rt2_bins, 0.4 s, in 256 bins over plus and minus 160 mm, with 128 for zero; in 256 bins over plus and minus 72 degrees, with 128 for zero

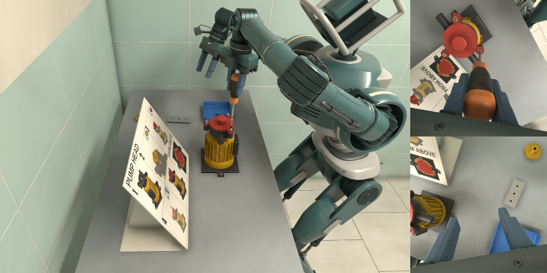R 403 -286 279, 39 15 -91, 35 -94 0, 56. L 360 -25 339, 7 2 -100, -51 86 -1, 29. Base. Camera 644 824 808, -18 -78 -59, -98 20 3

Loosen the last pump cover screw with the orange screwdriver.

0 128 128 128 128 128 128 126 128 128 130 128 128 140 255 128 128 128
